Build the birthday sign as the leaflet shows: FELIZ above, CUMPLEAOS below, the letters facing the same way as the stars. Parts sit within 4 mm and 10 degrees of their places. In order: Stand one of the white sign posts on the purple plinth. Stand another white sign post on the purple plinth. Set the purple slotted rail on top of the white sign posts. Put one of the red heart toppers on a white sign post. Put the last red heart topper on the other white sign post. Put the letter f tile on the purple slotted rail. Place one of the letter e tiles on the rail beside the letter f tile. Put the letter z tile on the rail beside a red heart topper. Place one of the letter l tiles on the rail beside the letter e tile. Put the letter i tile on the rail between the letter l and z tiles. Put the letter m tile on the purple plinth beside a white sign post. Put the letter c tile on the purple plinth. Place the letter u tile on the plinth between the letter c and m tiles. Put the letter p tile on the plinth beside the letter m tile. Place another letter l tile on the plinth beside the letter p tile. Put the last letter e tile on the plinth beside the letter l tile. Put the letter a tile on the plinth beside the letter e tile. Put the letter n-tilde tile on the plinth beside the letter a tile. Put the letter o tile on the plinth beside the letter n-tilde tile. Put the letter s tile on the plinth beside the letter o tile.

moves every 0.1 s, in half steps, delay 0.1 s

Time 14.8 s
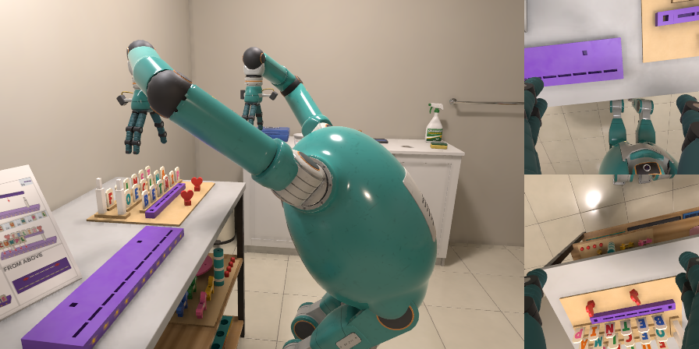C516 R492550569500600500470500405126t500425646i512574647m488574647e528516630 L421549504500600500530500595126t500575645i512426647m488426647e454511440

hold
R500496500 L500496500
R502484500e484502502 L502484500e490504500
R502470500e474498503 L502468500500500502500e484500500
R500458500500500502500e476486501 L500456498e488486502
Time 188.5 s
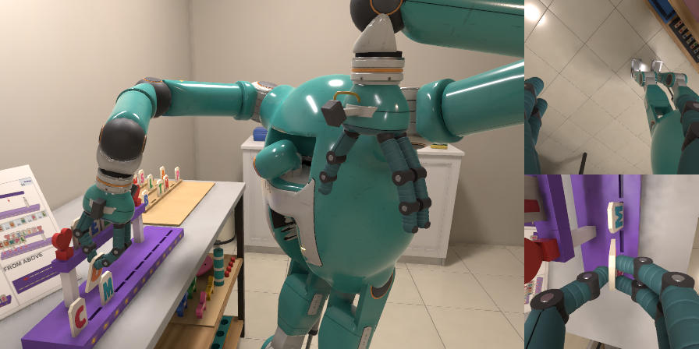C516 R423588406468595504594532488002t500491646i512510646m488509647e433519476 L533540365500600500445500583126t500575645i512426647m488426647e606496358

R494544501
R496522501
hold
hold
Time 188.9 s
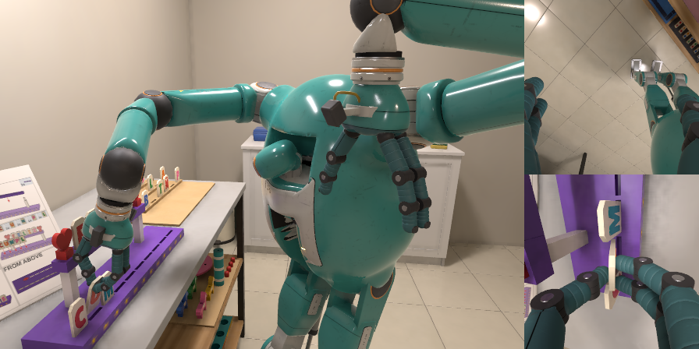C516 R422596406468595504594532488002t500491646i512510646m488509647e433523476 L533540365500600500445500583126t500575645i512426647m488426647e606496358

R502504500500496500500
R504508501500492500500
R504508501500492500500
R504506499
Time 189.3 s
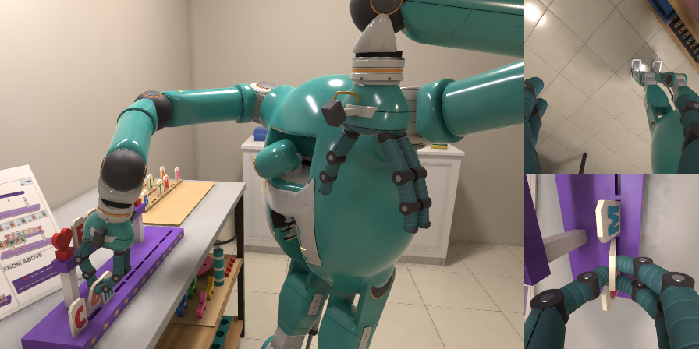C516 R422597406468595503594532491002t500491646i512510646m488509647e433524476 L533540365500600500445500583126t500575645i512426647m488426647e606496357

R506506499
R506506499
R506506499
R502504500
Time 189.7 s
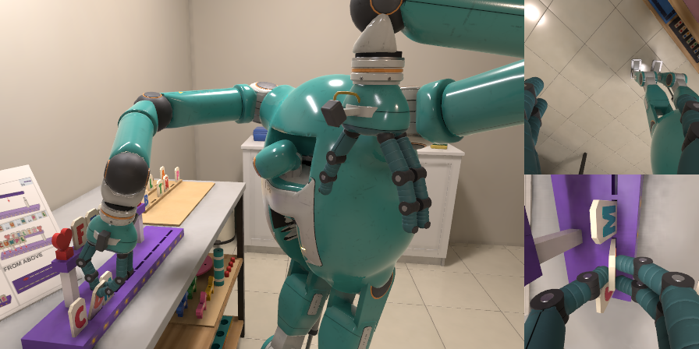C516 R423598406468595503594532492002t500491646i512510646m488509647e433524476 L533540365500600500445500583126t500575645i512426647m488426647e606496357

R492504502
R480502502
R478504503
R484504503m500494498
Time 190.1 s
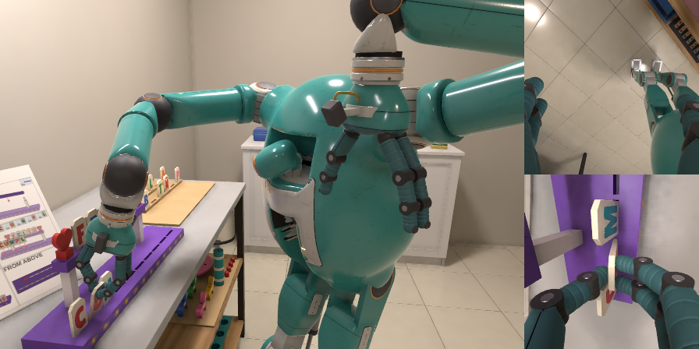C516 R421599406468595503594532492002t500490646i512510646m488509647e433525476 L533540365500600500445500583126t500575645i512426647m488426647e606496357

R488508502
R490510502
R494508501
hold
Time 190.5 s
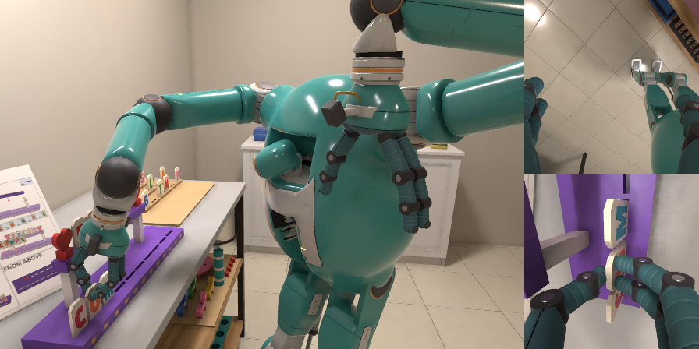C516 R419601407468595503594532492002t500490646i512510646m488509647e433526477 L533540365500600500445500583126t500575645i512426647m488426647e606496358

hold
R500502500502500500500t500506497i500495498m500496499
Rt500502499i500498500m500499500
Rt500499500i500501500m500501500
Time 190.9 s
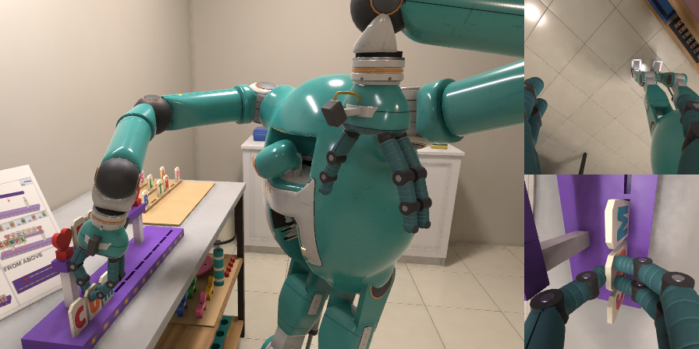C516 R419601407468595503594532492003t500489646i512510646m488509647e433526477 L533540365500600500445500583126t500575645i512426647m488426647e606496357

R498500500t500498500i500502500m500502500
Rt500497500i500504500m500504500
R500496500t500496500i500505500m500505500
R504480499t500492499i500509500m500508500
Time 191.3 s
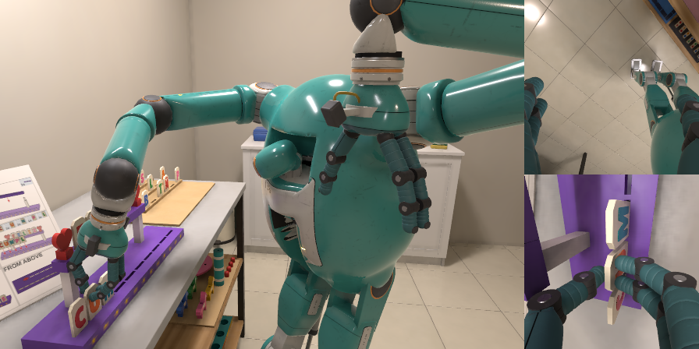C516 R418601407468595503594532492009t500486646i512513646m488512647e433526477 L533540365500600500445500583126t500575645i512426647m488426647e606496357

R508460498t500494499i500505500
R510436498
R512416498
R514402499500498498500e499440506
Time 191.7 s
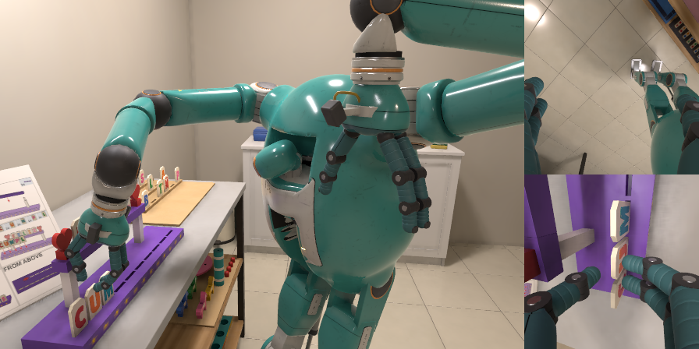C516 R420590406468595503594532492021t500480646i512518646m488518647e432519478 L533540365500600500445500583126t500575645i512426647m488426647e606496358

R518394498i500501501e503436505
R516392499e507440503
R516392499500498500500e509442502
R511394506e508444509
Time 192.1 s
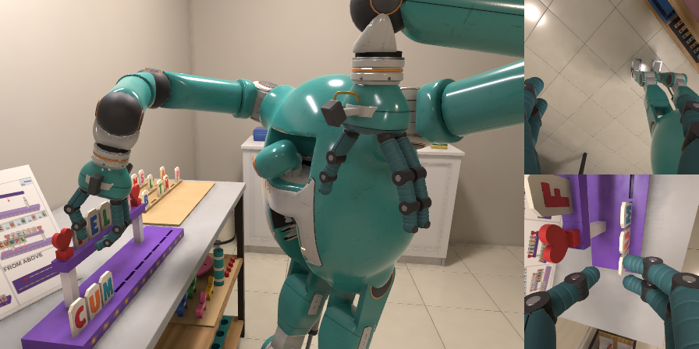C516 R424567406468595502595532493022t500480646i512519647m488519647e433505479 L533540365500600500445500583126t500575645i512426647m488426647e606496357

R506396519502498498500e504446520
R490422549502498498500
R471456577500498498500
R458494593
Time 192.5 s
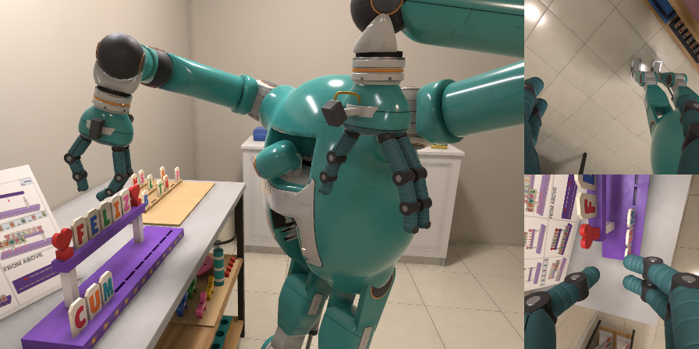C516 R422548416469595502595531495022t500480646i512519647m488519647e430497489 L533540365500600500445500583126t500575645i512426647m488426647e606496357

R453520596500498500500
R452534594502498500500e471512596
R454534591502498500500e479510594
R454534593
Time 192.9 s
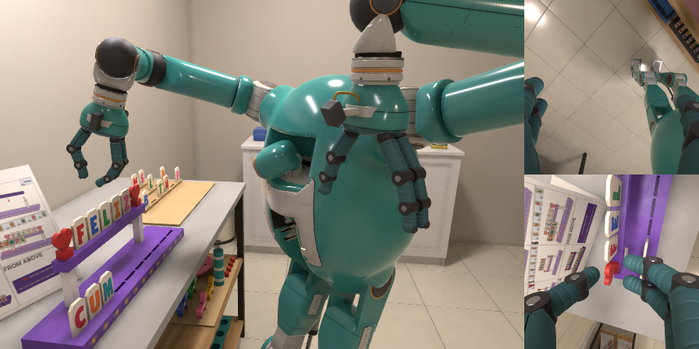C516 R412553436469595501595531497022t500480646i512519647m488519647e424499510 L533540365500600500445500583126t500575645i512426647m488426647e606496358

R452538594502498498500
R452534594
R452534594500498500500
R454536593500498500500
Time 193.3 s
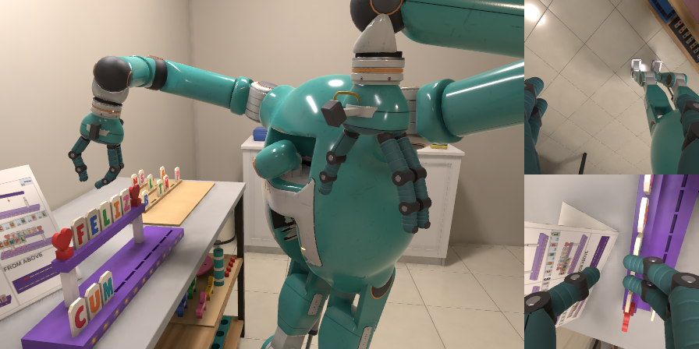C516 R403560454470595501595530498022t500480646i512519647m488519647e422503531 L533540365500600500445500583126t500575645i512426647m488426647e606496358

R454536593e516508587
R454534593500498498500e521504581
R454534591e525504579
R454538593
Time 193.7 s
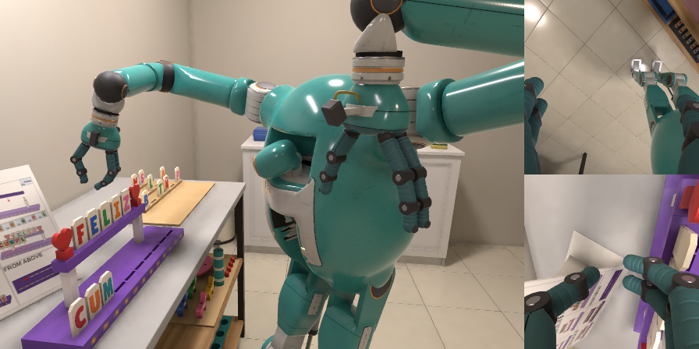C516 R393568474471596500596529499022t500480646i512519647m488519647e427505549 L533540365500600500445500583126t500575645i512426647m488426647e606496358

R452534594500498500500
R452534594
R452534594500498500500
R454536593502498500500
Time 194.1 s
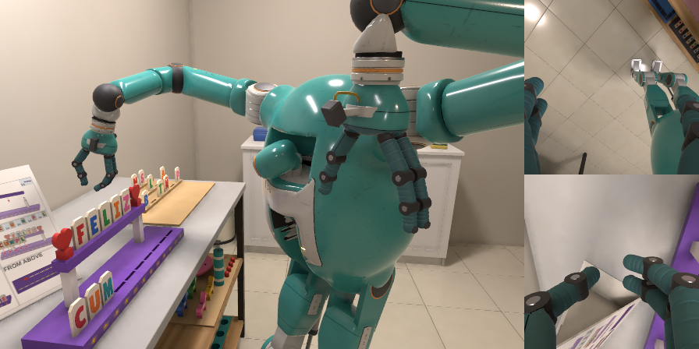C516 R383575495471596500596529500022t500480646i512519647m488519647e433507562 L533540365500600500445500583126t500575645i512426647m488426647e606496358

R454534593502498500500
R459532586500498500500
R463528577
R471522559500498500500
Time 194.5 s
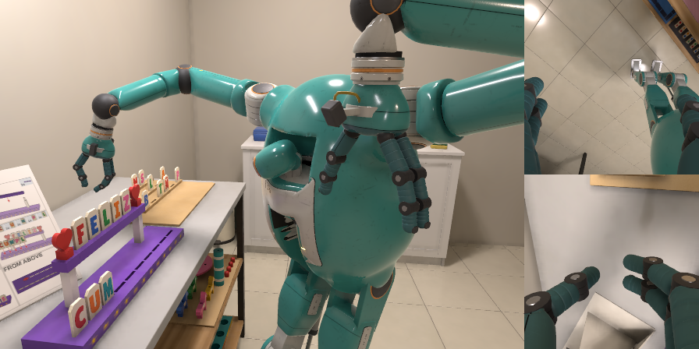C516 R373583514472596500596528502022t500480646i512519647m488519647e437507569 L533540365500600500445500583126t500575645i512426647m488426647e606496358

R481514539
R490506519
hold
hold
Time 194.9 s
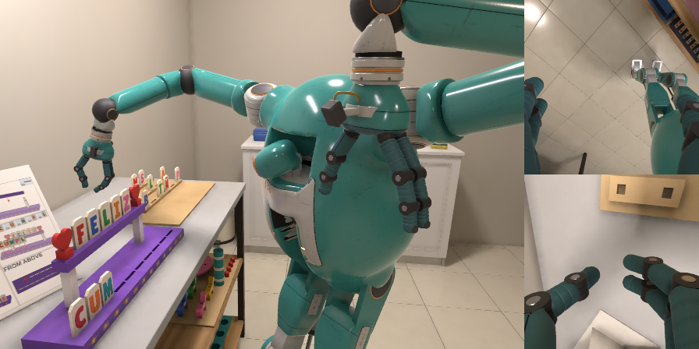C516 R369585521472596499596528503022t500480646i512519647m488519647e438508571 L533540365500600500445500583126t500575645i512426647m488426647e606496358

hold
hold
B499499499
B495496494
B487489484
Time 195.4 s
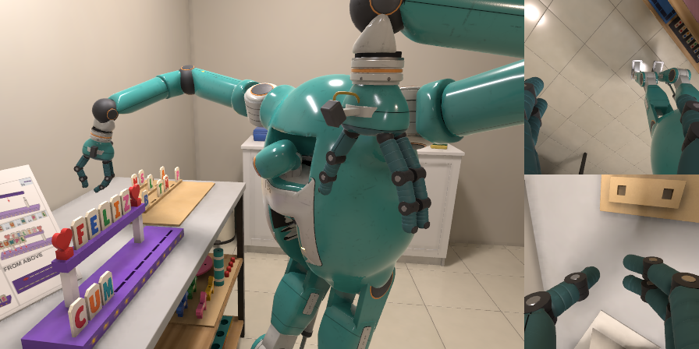C516 R370585523472596500596528502022t500480646i512519647m488519647e439508572 L532540366500600501445500584126t500575645i512426647m488426647e606496358

B478482472
B471475462
B466471456
B463470454
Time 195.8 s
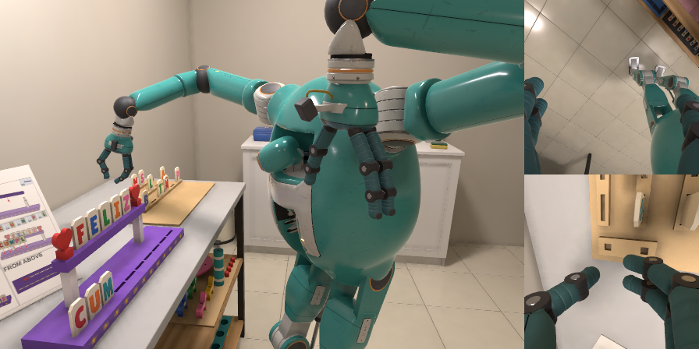C516 R380585555472596503596528492022t500480646i512519647m488519647e454508597 L525540382500600500454500589126t500575645i512426647m488426647e597496366

B464471454
B467474458
B473478465
B481484475
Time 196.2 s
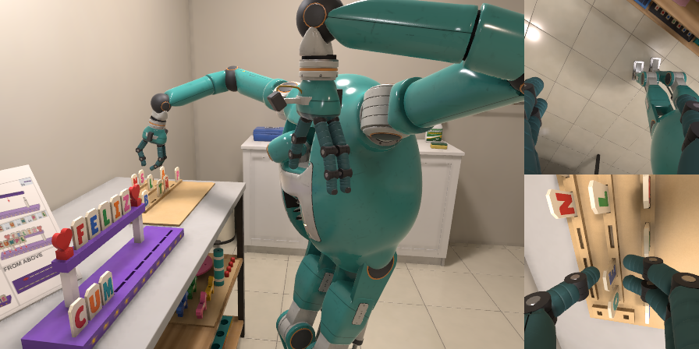C516 R398585593472596506594528480022t500480646i512519647m488519647e476508624 L520539403500600500466500594126t500575645i512426647m488426647e589496377

B490491486
hold
hold
hold
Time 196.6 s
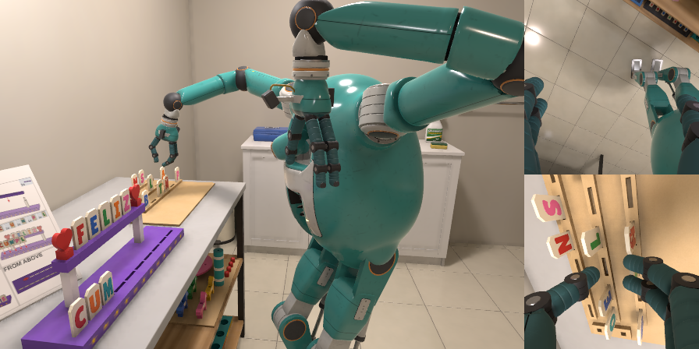C516 R401585599473596507593528478022t500480646i512519647m488519647e480508629 L519540406501600500468500595126t500575645i512426647m488426647e587496380

hold
hold
hold
hold
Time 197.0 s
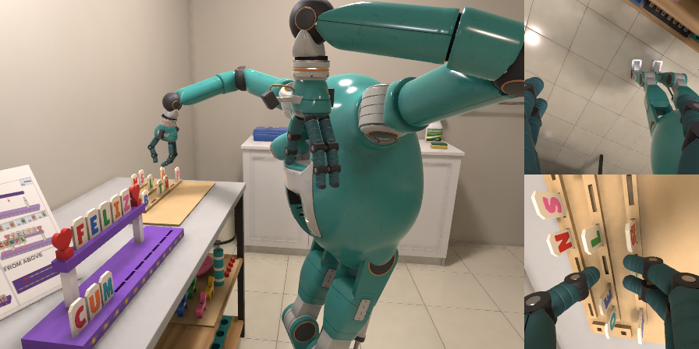C516 R401585599473596507593528478022t500480646i512519647m488519647e480508629 L519540406500600500468500595126t500575645i512426647m488426647e587496380

hold
R504502516500498500500
R507504537
R511508562499496498500
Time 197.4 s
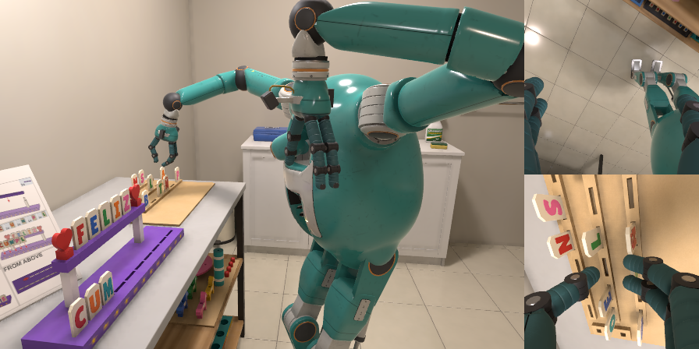C516 R402586603473596507594528479022t500480646i512519647m488519647e482507630 L519540406500600500468500595126t500575645i512426647m488426647e587496380

R516510580498492496500
R518512594498492496500
R518514598499492498500
R519522596499492498500
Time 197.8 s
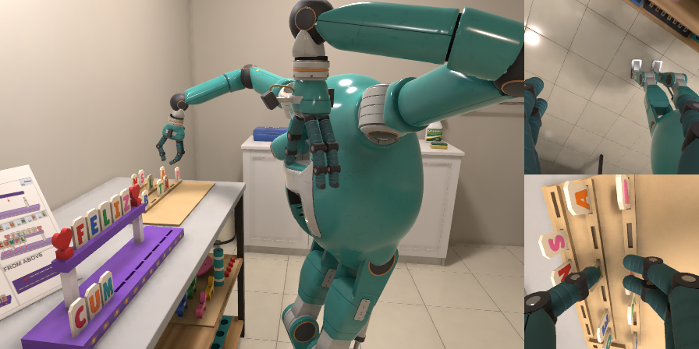C516 R406588622474597504595526484022t500480646i512519647m488519647e489506634 L519540406500600500468500595126t500575645i512426647m488426647e587496380

R518530585500492496500
R512540559501494497500
R504544530500496500500
R501544511
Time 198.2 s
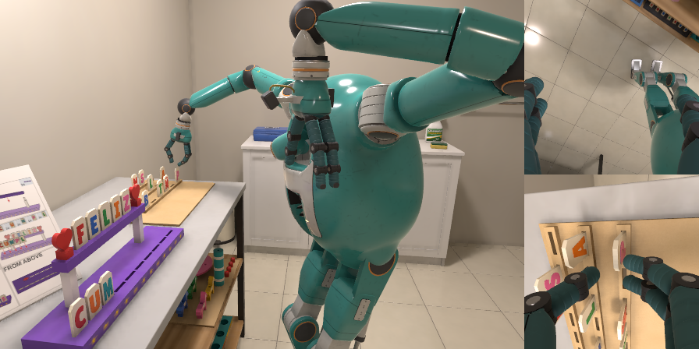C516 R408596635476597503596524488022t500480646i512519647m488519647e490507635 L519540406500600500468500595126t500575645i512426647m488426647e587496380

R501536502
R500520500
hold
hold
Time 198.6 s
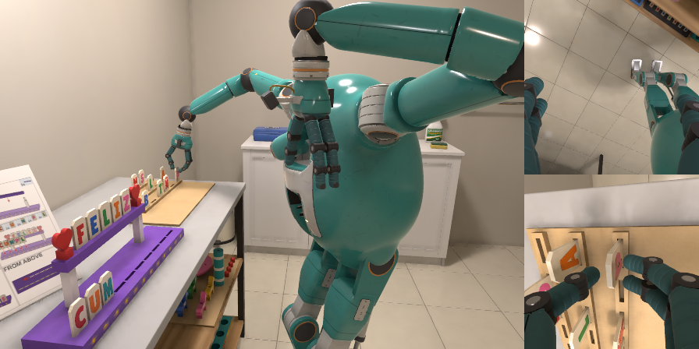C516 R408601635476597503596524488022t500480646i512519647m488519647e488509635 L519540406500600500468500595126t500575645i512426647m488426647e587496380

hold
hold
hold
R499500498
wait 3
R500504500t500505500i500494500m500495500
R501508502
Rt500505500i500494500m500495500
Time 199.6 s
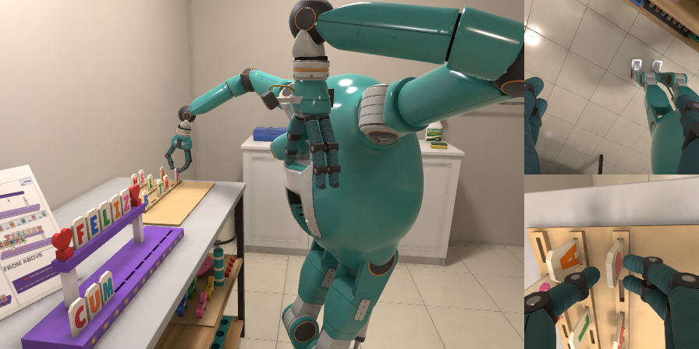C516 R408602635476597503596524488018t500482646i512517647m488517647e488510635 L519540406500600500468500595126t500575645i512426647m488426647e587496380

Rt500505500i500494500m500494500
Rt500505500i500494500m500495500
Rt500505500i500494500m500494500
Rt500505500i500494500m500494500
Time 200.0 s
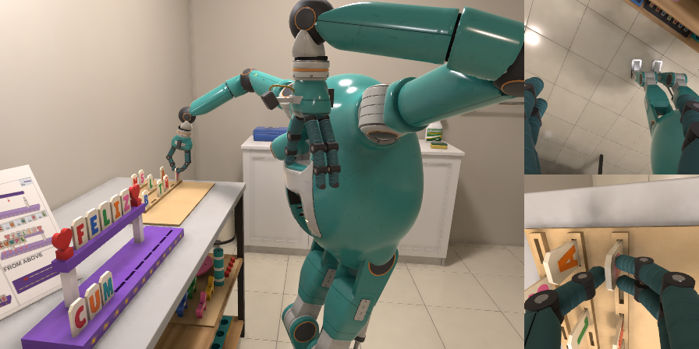C516 R408602635476597503596524488005t500488646i512510647m488511647e488510635 L519540406500600500468500595126t500575645i512426647m488426647e587496380

Rt500501499i500498499m500498499
R502496499t500505498i500496498m500497498
R503490501t500508496i500494497m500495497
R506486499t500510495i500493496m500494497
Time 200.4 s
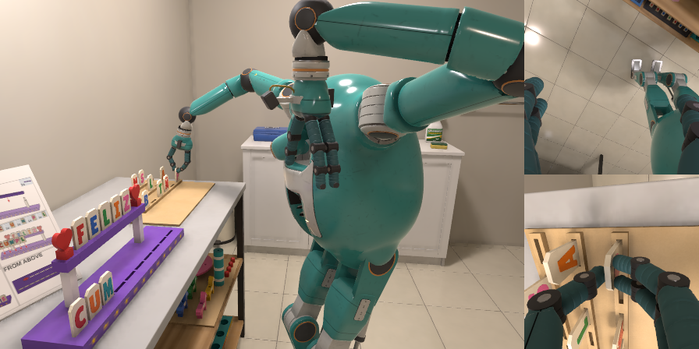C516 R409602635476597503596524488003t500488646i512509647m488509647e489509635 L519540406500600500468500595126t500575645i512426647m488426647e587496380

R510486497t500509496
R513482498i500492497m500493498
R513476498m500493497
R510470493
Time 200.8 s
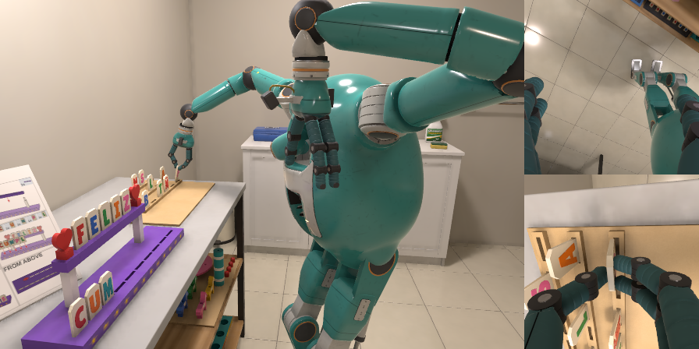C516 R411598635476597503596524488002t500490645i512509647m488509647e492506636 L519540406500600500468500595126t500575645i512426647m488426647e587496380

R508468480
R512474453500502500500
R518480426500504500500
R522486406500506500500
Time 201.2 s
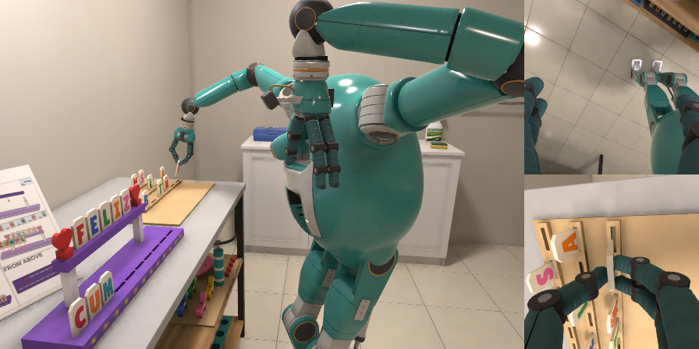C516 R413592628476597503596525487001t500490645i512508647m488509647e495503636 L519540406500600500468500595126t500575645i512426647m488426647e587496380

R522490397501506502500
R525494393501506502500
R524492392
R524492392500504500500
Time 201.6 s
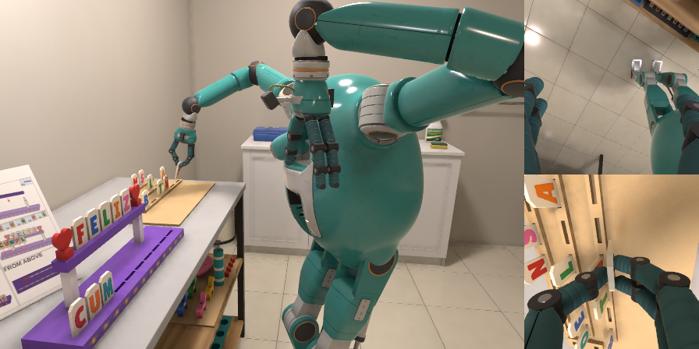C516 R419590605475597505595526483001t500490645i512508647m488509647e493504635 L519540406501600500468500595126t500575645i512426647m488426647e587496380

R525494393500506500500e465510484
R525494393499506503500e458510479
R524492392499506503500
R525494393500506500500
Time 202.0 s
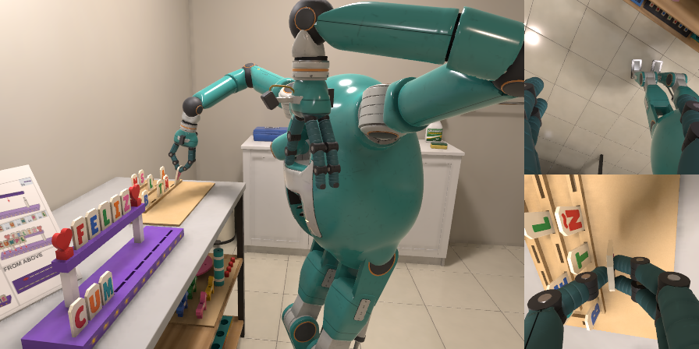C516 R424588582473596506594527480001t500490645i512508647m488509647e484506631 L519540406500600500468500595126t500575645i512426647m488426647e587495380

R525496393500506500500
R522494402
R521494413499504503500
R516496434
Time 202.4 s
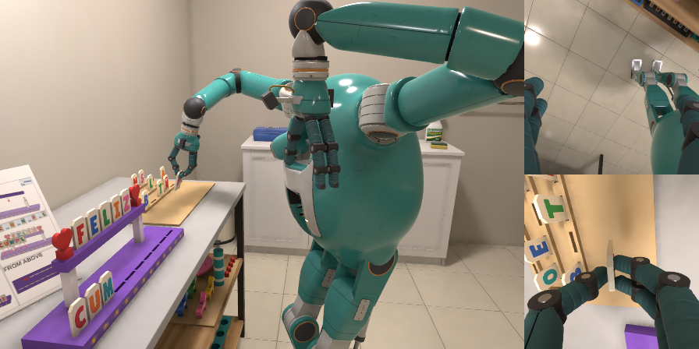C516 R429587560473596507593528477001t500490645i512508647m488509647e471512622 L518540406501600500468500595126t500575645i512426647m488426647e587495380

R511496454500502500500
R506500477
hold
hold
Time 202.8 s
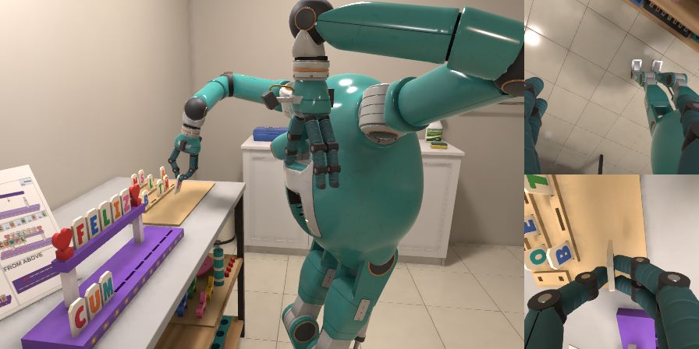C516 R431586552473596507593528475001t500490645i512508647m488509647e467513618 L519540406500600500468500595126t500575645i512426647m488426647e587495380

hold
hold
B500500501
B501502510
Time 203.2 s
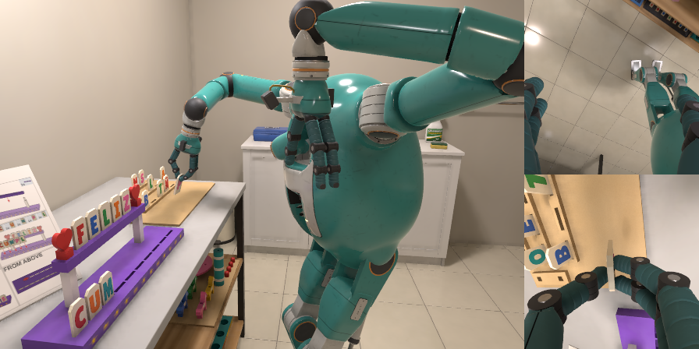C516 R431586552473596507593528475001t500490645i512508647m488509647e467513618 L519540406500600500468500595126t500575645i512426647m488426647e587495380

B503505527
B505507544
B506509556
B507510560
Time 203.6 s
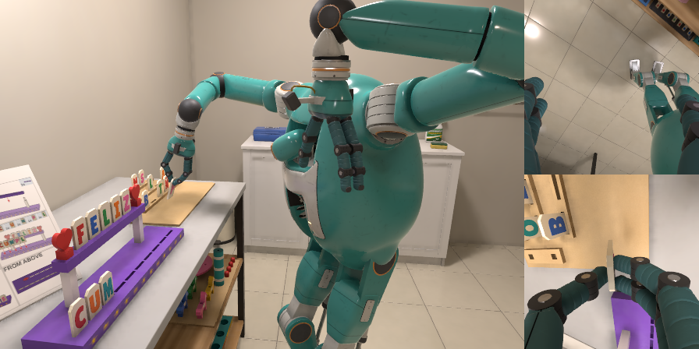C516 R426586534472596504595528486001t500490645i512508647m488509647e454513603 L530540399500600500457500590126t500575645i512426647m488426647e602495381

R500498500 B506510558
B505508548
Rt500507498i500491496 B503505532
B501502514
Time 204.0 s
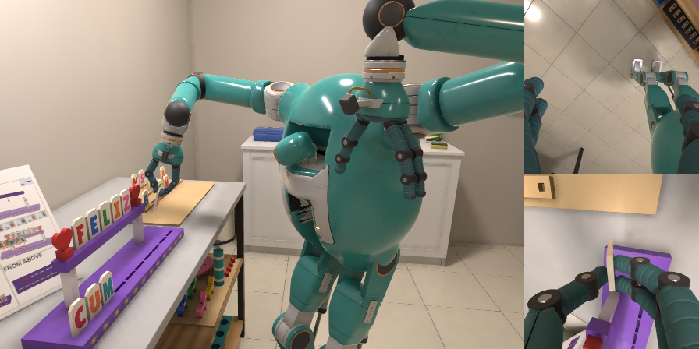C516 R424586511472596500596528500001t500490645i512508647m488509647e441513584 L546540393500600500444500583126t500575645i512426647m488426647e619495386

hold
hold
hold
hold
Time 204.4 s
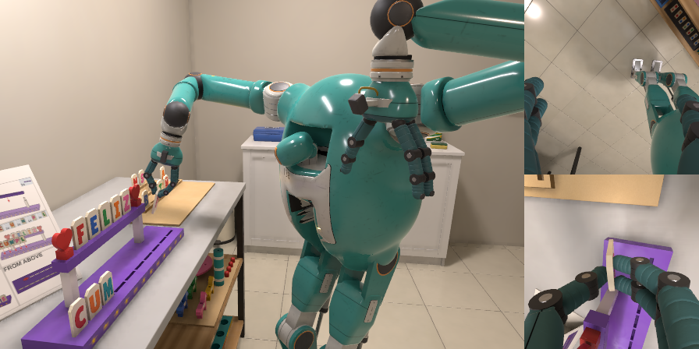C516 R424586511472596500596528501001t500490645i512508647m488509647e441513584 L547540393500600500444500583126t500575645i512426647m488426647e620495386

hold
hold
hold
R507498484
R513498465500502500500
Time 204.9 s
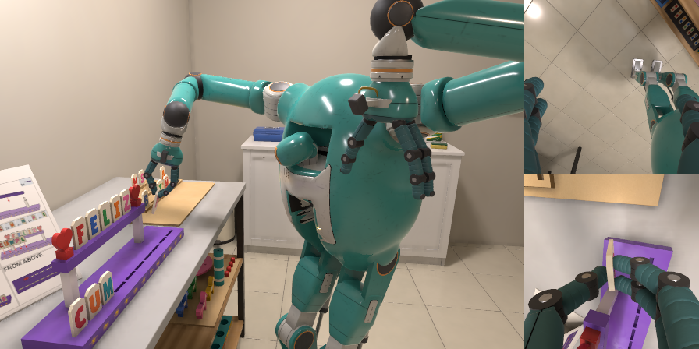C516 R424586510472596500596528501001t500490645i512508647m488509647e440513582 L547540393500600500444500583126t500575645i512426647m488426647e620495386

R521496443
R528494425500504502500
R535494413500504502500
R538494405500504502500
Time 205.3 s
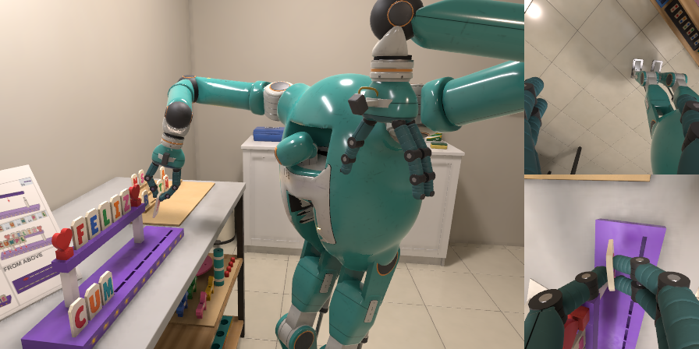C516 R429585497471596501596529499001t500490645i512508647m488509647e435517567 L547540393500600500444500583126t500575645i512426647m488426647e620495386

R535494401500506502500
R530494398498506502500
R522494398498504502500e501504394
R512494398500504502500
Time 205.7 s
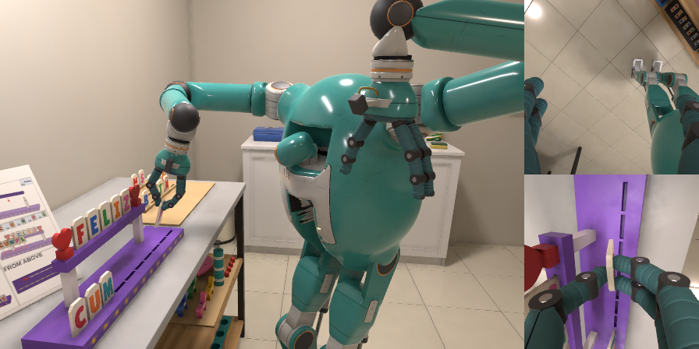C516 R436584475470595502595530495001t500490645i512508647m488509647e433520543 L547540393500600500444500583126t500575645i512426647m488426647e620495386

R499494396500504502500
R489494398498504500500
R480494400498504500500
R472498402498504502500
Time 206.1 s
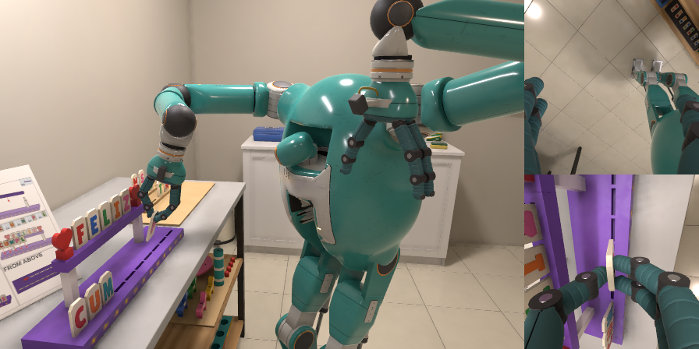C516 R435583453470595503595531492001t500490645i512508647m488509647e437521521 L547540393500600500444500583126t500575645i512426647m488426647e620495386

R468510402498504502500
R466524411498504502500
R470544435498504502500
R476558462
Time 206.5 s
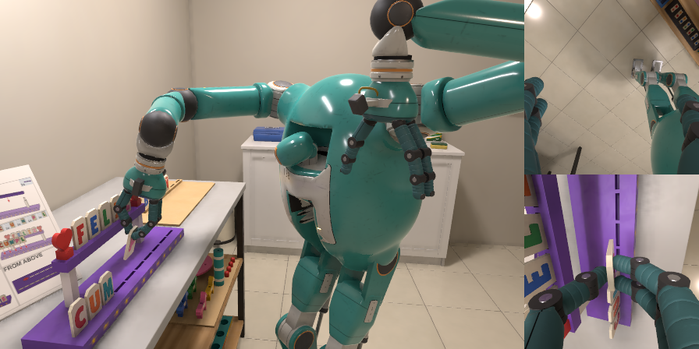C516 R428587432469595505594532488001t500490645i512508647m488509647e446525504 L547540393500600500444500583126t500575645i512426647m488426647e620495386

R482554483498500502500
R491540496
R496522501
hold
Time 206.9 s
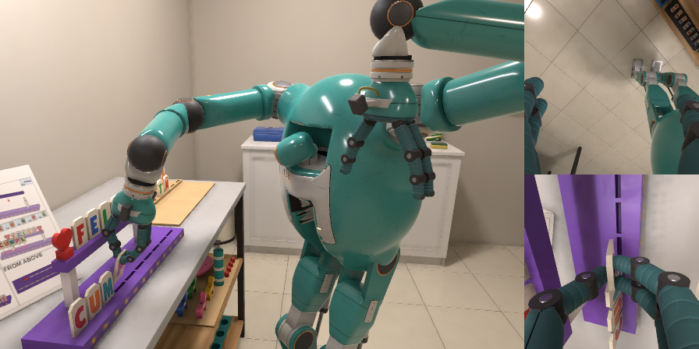C516 R425596430468595504594532488001t500490645i512508647m488509647e449530501 L547540393500600500444500583126t500575645i512426647m488426647e620495386

hold
hold
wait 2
R500500502
hold
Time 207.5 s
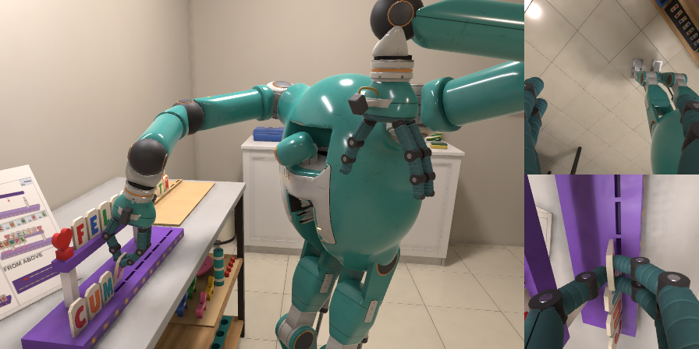C516 R425596430468595504594533488001t500490645i512508647m488509647e448530501 L547540393500600500444500583126t500575645i512426647m488426647e620495386

R500502502
hold
hold
hold
R502502498500504500500
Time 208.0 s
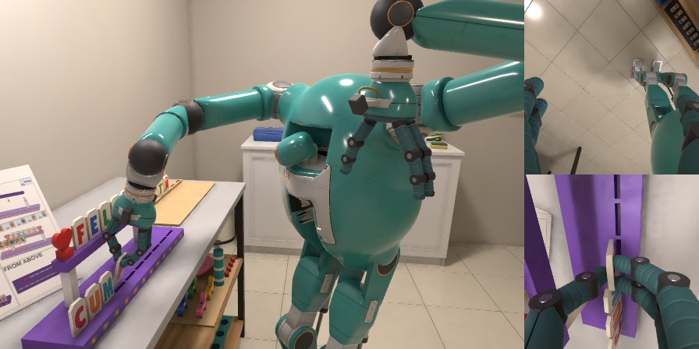C516 R425596430468595504594533488001t500490645i512508647m488509647e448530501 L547540393500600500444500583126t500575645i512426647m488426647e620495386

R505504495498506500500
R505504495498504500500
R502504498
R500504500
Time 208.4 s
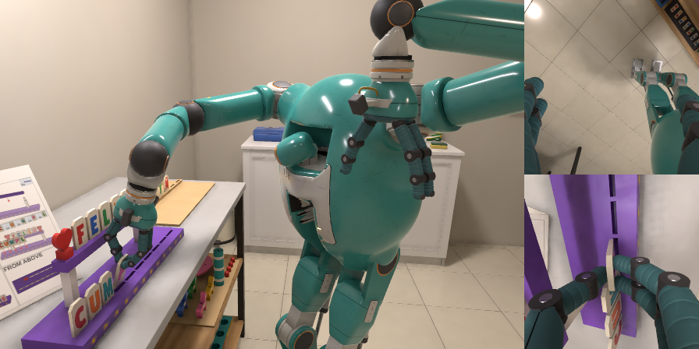C516 R426597429468595504593533485001t500490645i512508647m488509647e449531501 L547540393500600500444500583126t500575645i512426647m488426647e620495386

R504504499
R506506499
R506506499
R504506501
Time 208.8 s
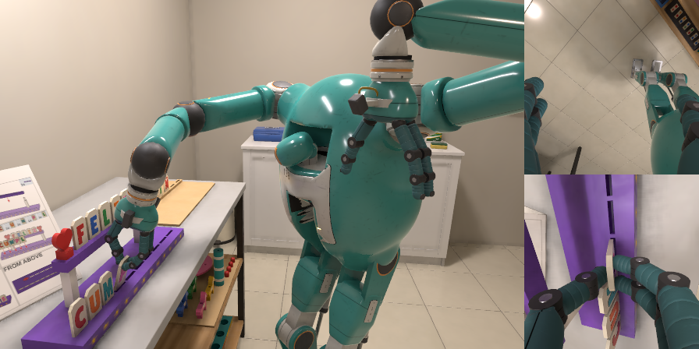C516 R427598429468595504593533485001t500490645i512508647m488509647e449531500 L547540393500600500444500583126t500575645i512426647m488426647e620495386

R502504500
R490504502
R482502502
R478504502
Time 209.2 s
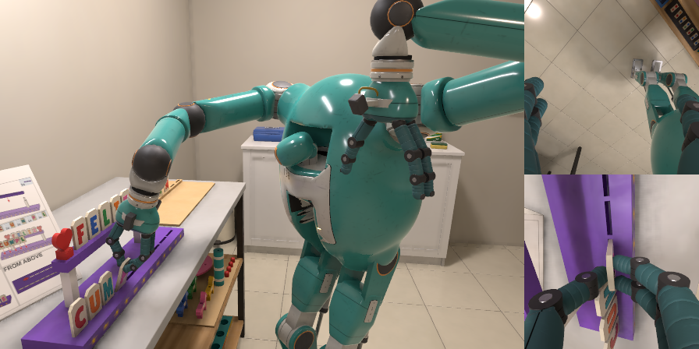C516 R426599429468595504593533485002t500490646i512508647m488509646e449532500 L547540393500600500444500583126t500575645i512426647m488426647e620495386

R484504501
R488508502t500509496i500492497m500494498
R490510502
hold
